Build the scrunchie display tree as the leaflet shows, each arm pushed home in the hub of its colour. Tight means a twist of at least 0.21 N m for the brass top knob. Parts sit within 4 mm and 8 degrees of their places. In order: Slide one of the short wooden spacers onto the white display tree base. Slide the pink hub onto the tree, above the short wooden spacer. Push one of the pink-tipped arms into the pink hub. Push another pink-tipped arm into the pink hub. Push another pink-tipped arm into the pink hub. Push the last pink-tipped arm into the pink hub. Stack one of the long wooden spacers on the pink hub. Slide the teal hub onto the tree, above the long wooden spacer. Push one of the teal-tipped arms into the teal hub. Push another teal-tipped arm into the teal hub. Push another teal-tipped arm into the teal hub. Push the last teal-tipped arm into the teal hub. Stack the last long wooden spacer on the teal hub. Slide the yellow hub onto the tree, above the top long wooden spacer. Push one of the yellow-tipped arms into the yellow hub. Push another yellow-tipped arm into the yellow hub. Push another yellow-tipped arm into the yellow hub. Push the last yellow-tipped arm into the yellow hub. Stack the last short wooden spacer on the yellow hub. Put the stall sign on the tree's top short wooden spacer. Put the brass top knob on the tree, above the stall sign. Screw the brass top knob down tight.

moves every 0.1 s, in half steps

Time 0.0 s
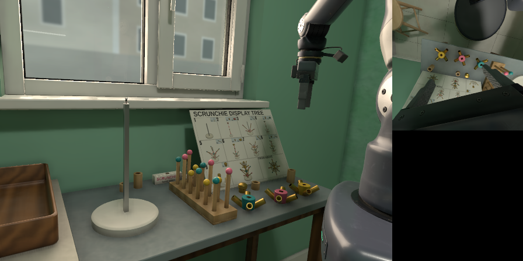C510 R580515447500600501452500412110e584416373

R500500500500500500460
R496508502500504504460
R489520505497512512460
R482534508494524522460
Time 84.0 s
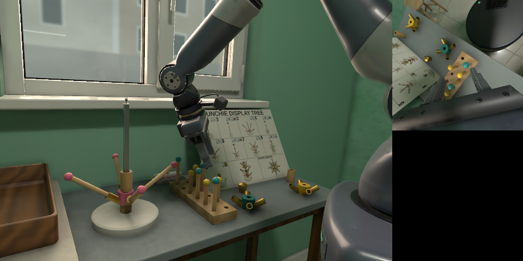C510 R510551417539590519490524404058e535434378

R541512513491574509500
R540512511490576507500
R540514511488576507500
R538514512488574507500
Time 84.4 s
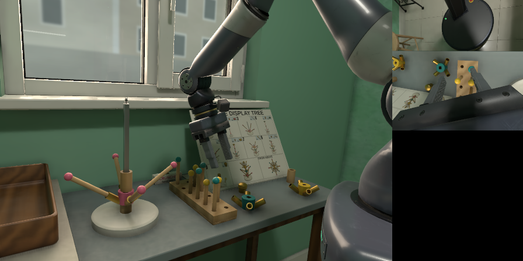C510 R519553420536593489438515423058e541437389

R536516512487574506500
R534518513485574506500
R533520516485574506500
R533520516484574507500
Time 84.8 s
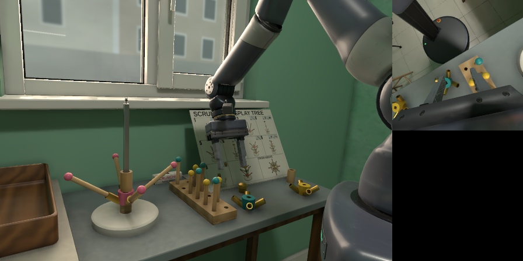C510 R527558423514591462404504474058e549440400

R533522516482574508500
R535526520483574510500
R536530521483572510500
R534534522481572511500
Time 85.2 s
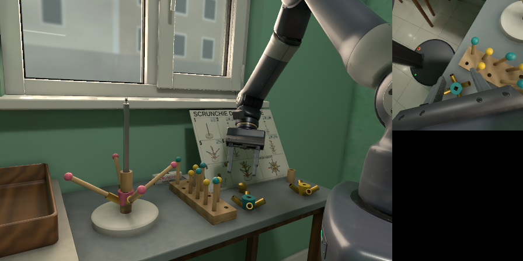C510 R534564428483585450404498529058e562445412

R535540524479570512500
R533546525480564513500
R528548523483558512500
R517542514486542508500
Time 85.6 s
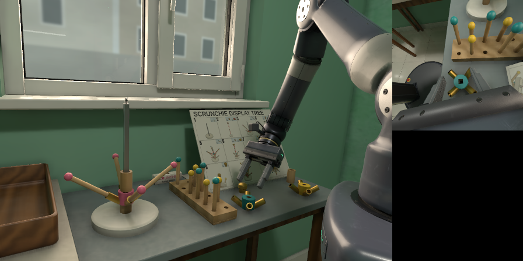C510 R541573433451574454430498571058e575455422

R507534506492526506500
R500520500497512503500
hold
hold
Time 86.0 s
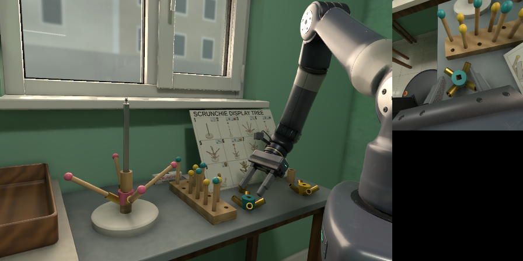C510 R542578434444571457439499579058e578460425

hold
hold
hold
R498498496
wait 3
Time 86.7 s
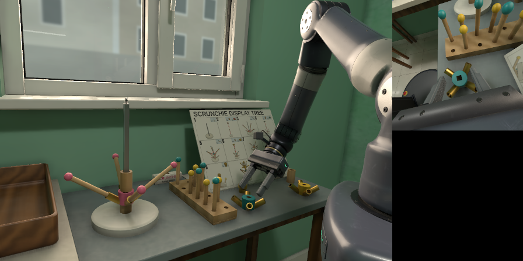C510 R542578434444571457439499579058e578459425

R497514497
R493530494500502500500
R492534492
R492528492
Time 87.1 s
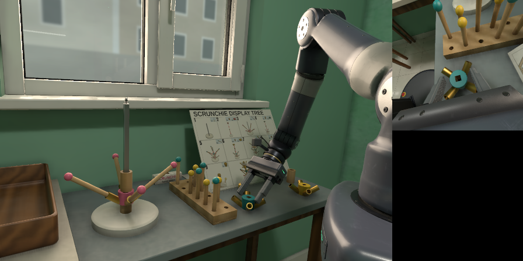C510 R540584433444571457439500580058e577463427

R496516495
hold
hold
hold
R500500500500500500460
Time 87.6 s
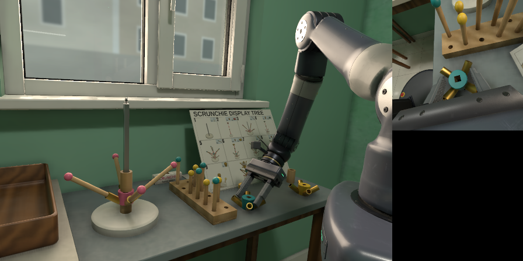C510 R540585433444571458439499580058e577465428

R499500498500500500460
R501498497500500500460
R502498499500500500460
R500500500500500500462
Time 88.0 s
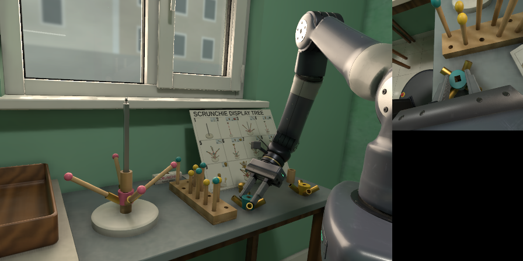C510 R540585433444571457439500580031e577465428

hold
R499500498
hold
R499492498
R499478498
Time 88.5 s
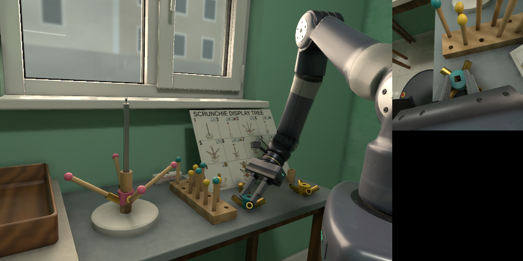C510 R540585433444571457439500580031e577464428

R495458498
R485440496
R471422493500502500500
R455406487
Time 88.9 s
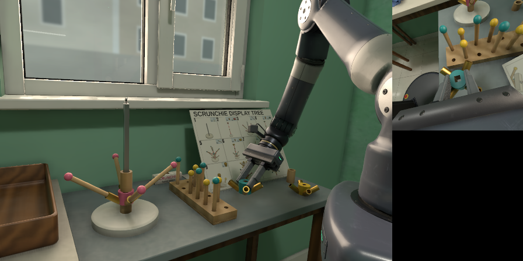C510 R535570432443571458440500580031e575454422

R443400484500504500500
R435402483
R431404482500504500500
R428406481501506502500
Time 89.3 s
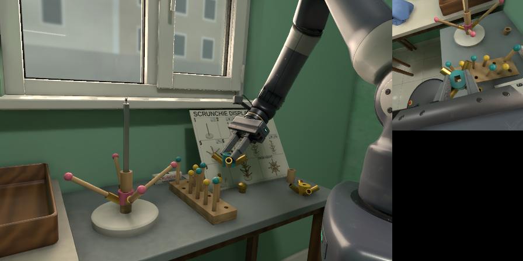C510 R521549428443572460443500582031e569439408

R428408481499506503500
R427410482498504501500
R421412480500504500500
R419414479501506502500
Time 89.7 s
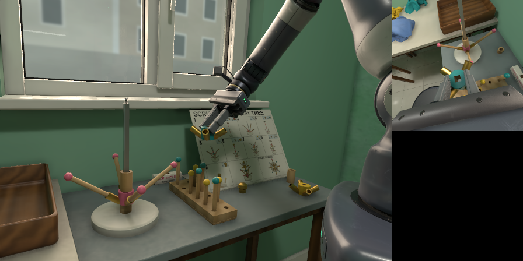C510 R504530424441571462446499584031e564429394

R419416481499506503500
R417416480
R414422479500504500500
R411426478500506500500
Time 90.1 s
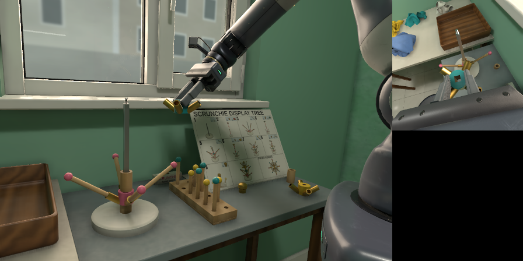C510 R486512419440571464449500586031e561424383

R414436479
R419448479499502503500
R434468483499502503500
R451486489501502502500
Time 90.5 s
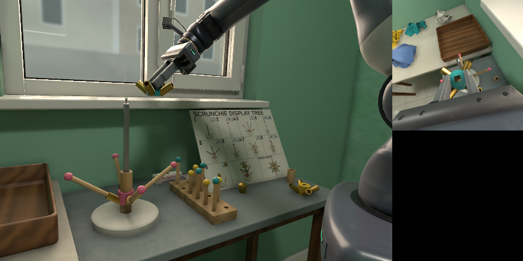C510 R469503415438571465450500587031e556424379

R473498492
hold
R500498500
R503498501
hold
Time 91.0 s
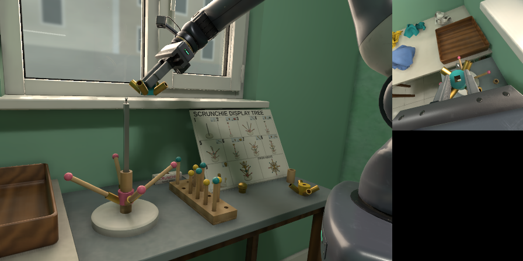C510 R467503414438571465450499587031e555424379

hold
hold
R504498500
hold
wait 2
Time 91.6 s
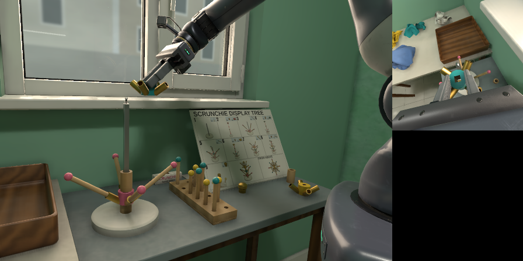C510 R467503414438571465450499587031e555424379

R483500490
R464500479
R452500471
R452500471
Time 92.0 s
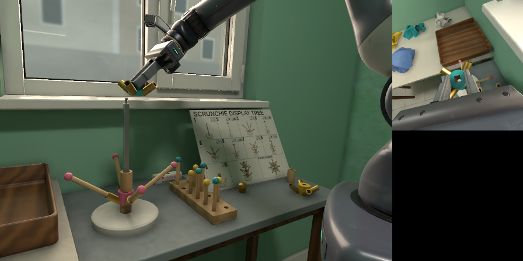C510 R461504411438571465450500587031e552425379

R464504479
R482508488
R493512494
R499516498
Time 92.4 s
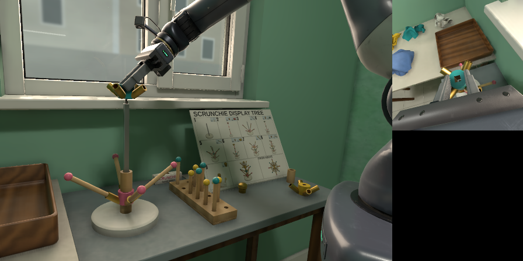C510 R455506407438570465450499587031e548427378

R502518499
R504518500
R504520498
R502524499
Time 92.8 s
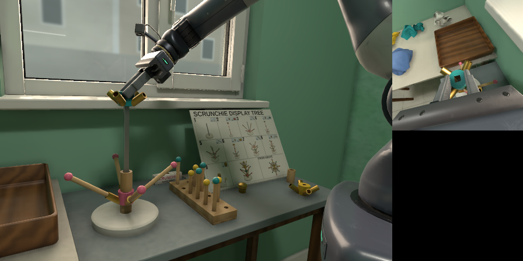C510 R455511407438570465450499587031e547428379

R502540499
R502558499
R503580501
R503592501
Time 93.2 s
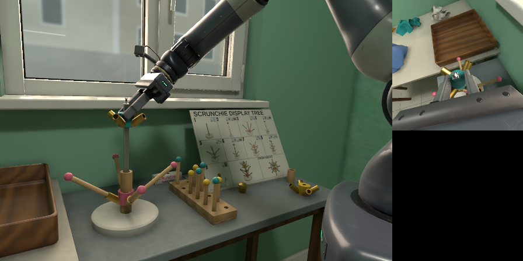C510 R455523408438570465450499587031e543432383

R502600499
R502598499
R502590499
R503576501
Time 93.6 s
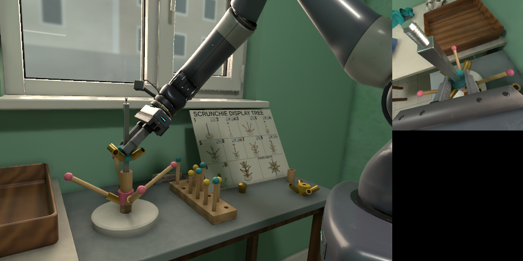C510 R455544408438570465450499587031e535441390

R504554500
R503530501
R502510499
R502500499
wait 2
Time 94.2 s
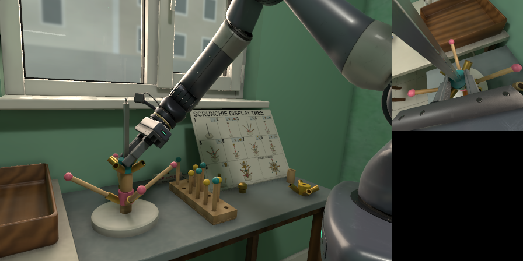C510 R455552408438570465451499587031e532446393

R502500499500500500527
hold
hold
hold
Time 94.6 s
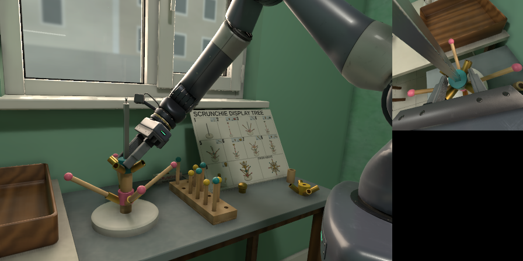C510 R455552408438570465451500587053e532446393

hold
hold
R507486501
R514462507
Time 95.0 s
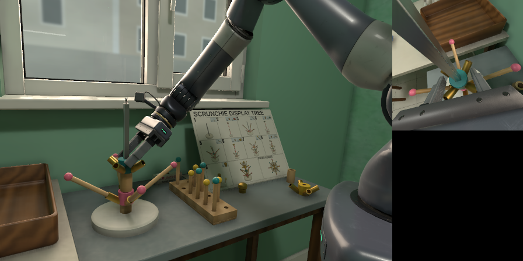C510 R456550408438570465451500587058e533446392

R520446511
R522446510
R516458506
R508480503
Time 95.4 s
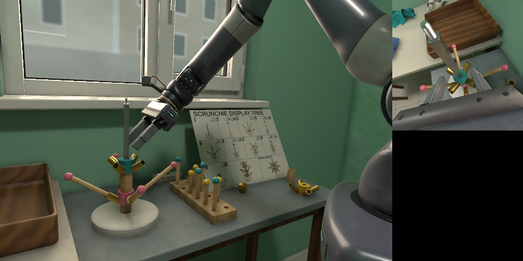C510 R459541410438570465451499587058e538439390

hold
hold
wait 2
R507504512504500494469
R514510527508500488500
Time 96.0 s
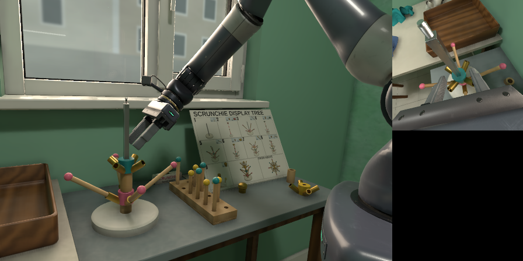C510 R460541412440573467451499587050e539439390

R522516540513500479500
R529522551519500468500
R531524556524500461500
R531522556525498458500
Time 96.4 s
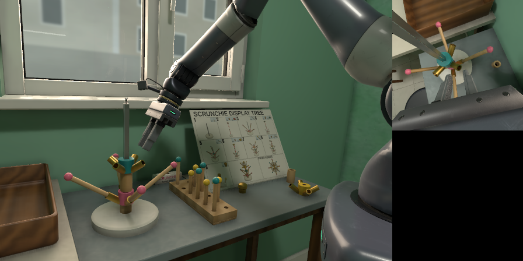C510 R465546421457587476450499587027e538440391

R535520559527498453500
R536518561530500449500
R537518564533500446500
R539516568534498443500
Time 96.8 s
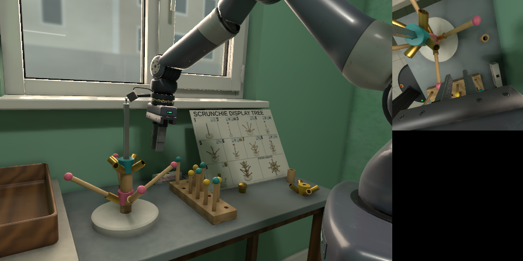C510 R473551436496600499449499586027e531446391

R543512573537498440500
R545510576537500440500
R541514572533500446500
R536522563527498453500
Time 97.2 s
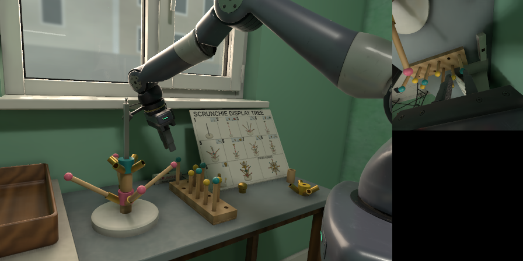C510 R480553451533592521448499586027e521460394

R529526540520498465500
R520526520513500479500
R510514507507500490500
R504504500
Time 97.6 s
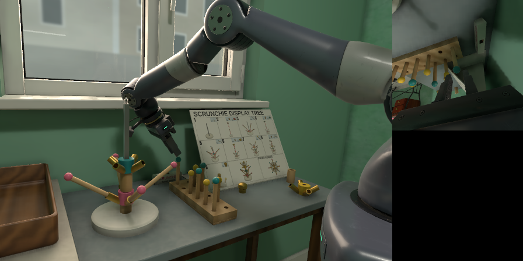C510 R485558457548582530448499585027e517470395

hold
hold
R504516500
R508538503
